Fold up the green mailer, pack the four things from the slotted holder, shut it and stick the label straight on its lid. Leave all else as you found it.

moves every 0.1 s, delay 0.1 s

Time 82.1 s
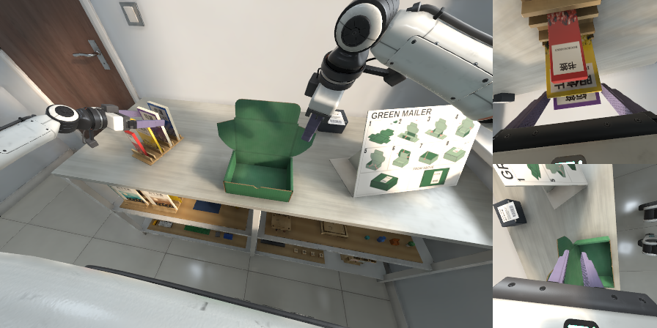C549 R546575345504596528452526416030e599532282 L401598399540550577411500546128e376553273 E511549

hold
L500500500500500500460
L500500500500500500460
L500500500500500500460
hold
L500500500500500500460
L500500500500500500460
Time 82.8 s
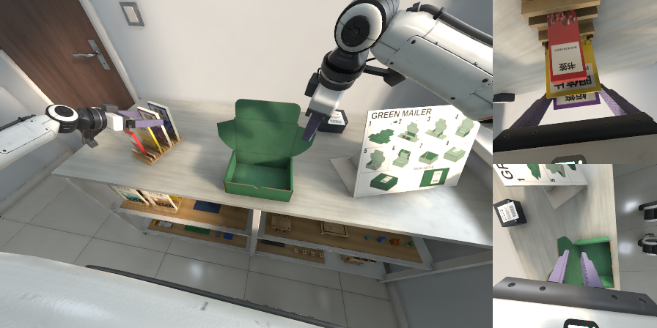C549 R546575345504596528452526416030e599532282 L401598399540550577411500546109e376553273 E511549

L500500500500500500490
L500500500500500500490
L500500500500500500490
hold
L500490500
L500472500
L511462494
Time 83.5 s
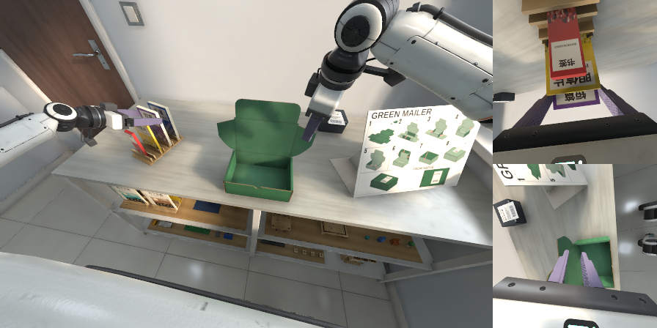C549 R546575345504596528452526416030e600532282 L401595399540550577411500546109e375553273 E511549

L530468484
L546479476
L555488471
L553494471497498498500
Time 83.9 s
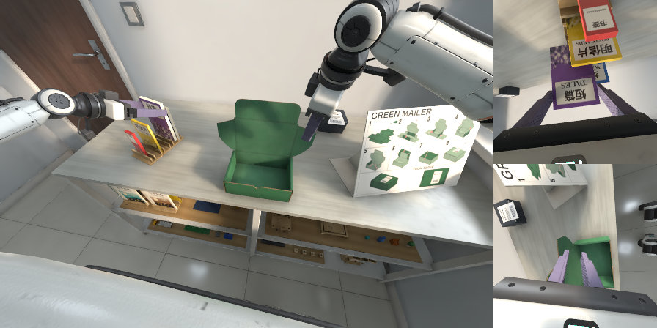C549 R546575345504596528452526416030e599532282 L416583392539550577411499546109e371545268 E511549

L543498475492494495500
L535500479487490493500
L531503479482485491500
L529504478478480489500
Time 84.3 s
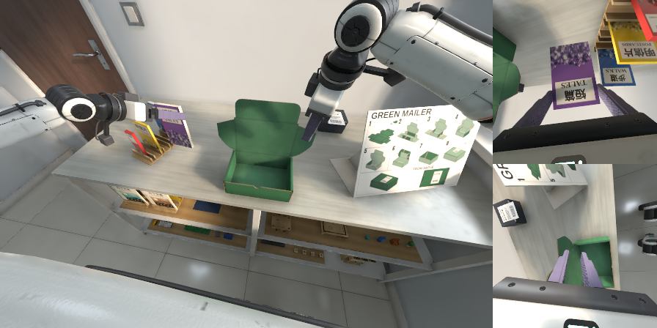C549 R546575345504596528452526416030e599532282 L434583381534559574407512533109e371543267 E511549

L528505477476478487500e514505526
L529505476476477487500
L530505475475478488500
L531505475475478487500
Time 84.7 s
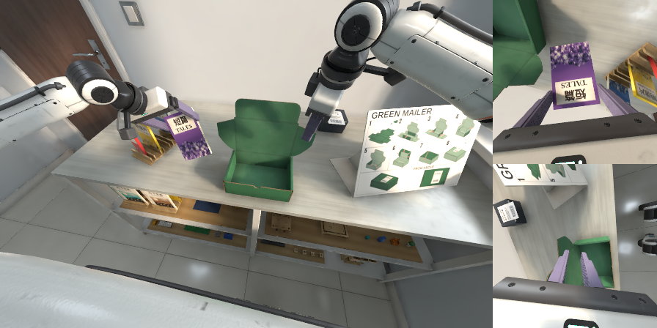C549 R546575345505596528452526416030e599532282 L447585370524578558407535492109e377545278 E511549

L531504475475478487500
L532504474475478488500
L532503474475478488500
L532503475476479488500
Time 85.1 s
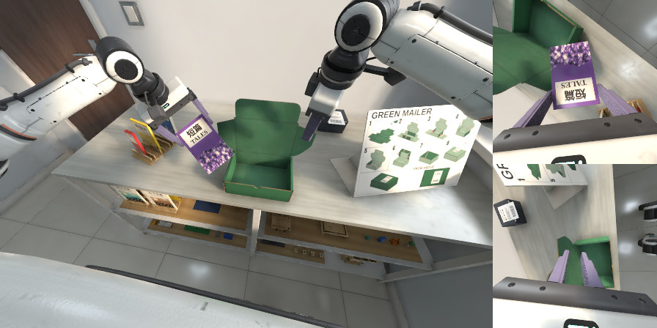C549 R546575345505596528452526417030e599532282 L461587359524591533425539447109e387548291 E511549

L530506480480482489500
L528512485484485491500e515507510
L536524486483484491500e518512510
L547535486481482490500e524519511
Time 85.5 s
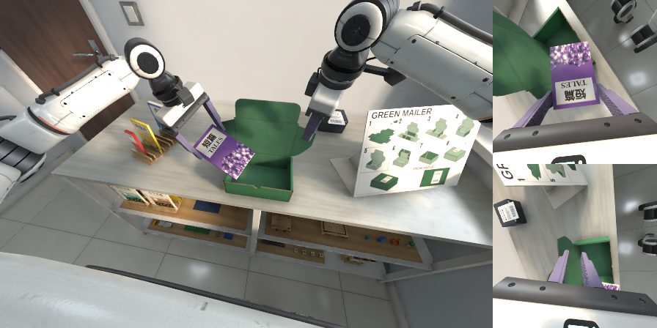C549 R546575345505596528452526417030e599532282 L475591351532594513449529419109e396551298 E511549

L551540487480482490500
L549539488480483490500
L538530490485486491500
L525519493490490494500
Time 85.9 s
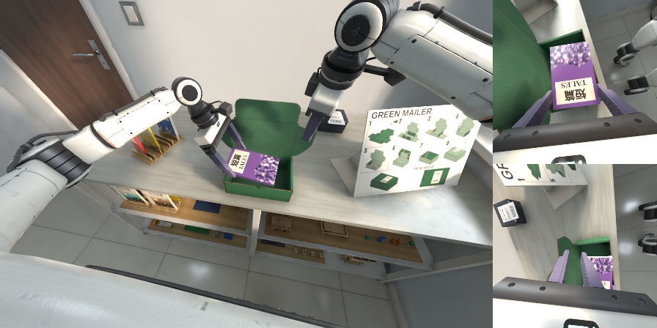C549 R546575345505596528452526417030e599532282 L496608345544590494476506403109e408561302 E511549

L514509497495495496500
L507504499498498498500
hold
L500500500
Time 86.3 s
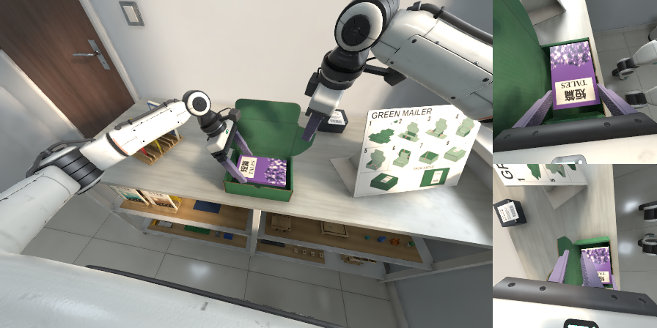C549 R546575345504596528452526416030e599532282 L502612343549587492483500401109e412565302 E511549

hold
L500500500
L500500501
L502502507499499499500
L503507512499498499500
L502521509
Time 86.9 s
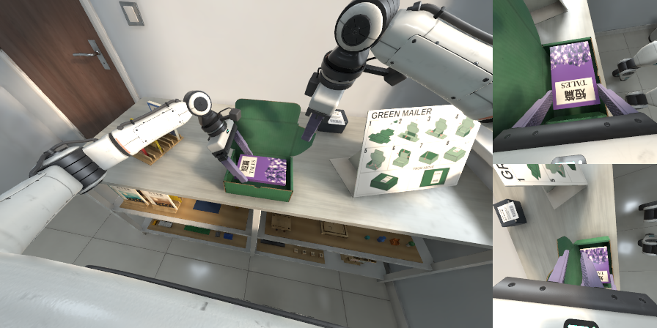C549 R546575345504596528452526417030e599532282 L503614346549587491484499401109e413566302 E511549

L501535503
L500536500
L500529500
L500517500
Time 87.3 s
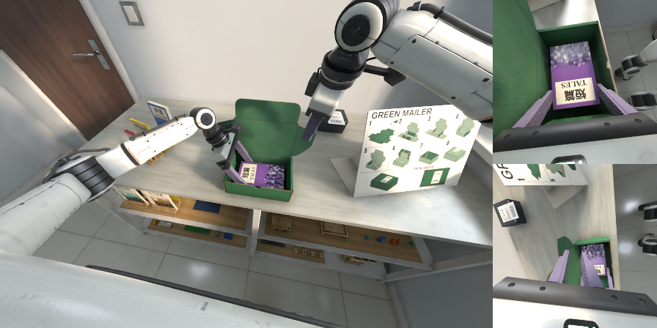C549 R546575345504596528452526416030e599532282 L503627347550586492485499401109e415571301 E511549

L500507500
hold
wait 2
L500500500500500500510
L500500500500500500505
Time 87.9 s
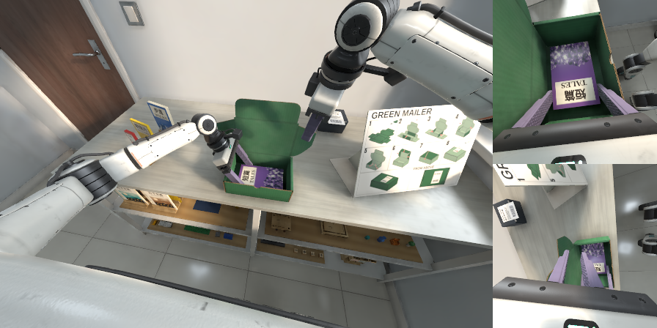C549 R546575345504596528452526416030e599532282 L503631347549587492485500401109e416572300 E511549

hold
L499500500
hold
hold
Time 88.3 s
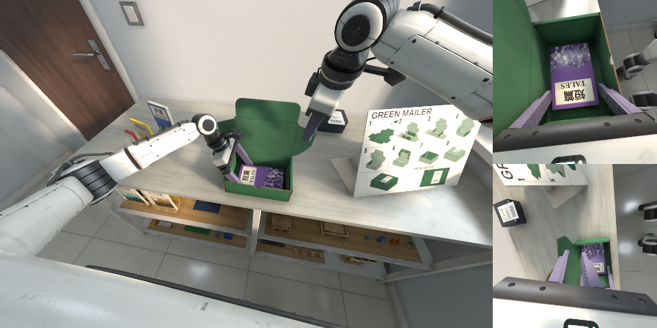C549 R546575345504596528452526416030e599532282 L503631347549587492485500401114e416572300 E511549

L497493500
L491481501
L487465502e486483503
L487453500e486478505
